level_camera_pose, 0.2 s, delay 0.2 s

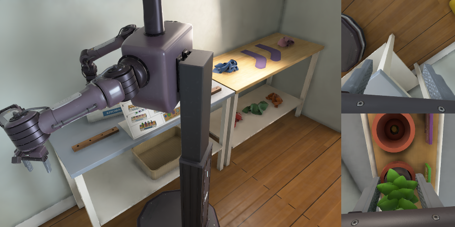R -488 877 1361, 0 100 0, 40 0 -91, 51. L -589 829 762, 0 100 0, -99 0 12, 75. Base. Camera 985, -2 59 81, 100 4 0
R378719590500600500540500409051 L353707440500600500401500512075 B500500500

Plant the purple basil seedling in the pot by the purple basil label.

R378719590500600500540500408066
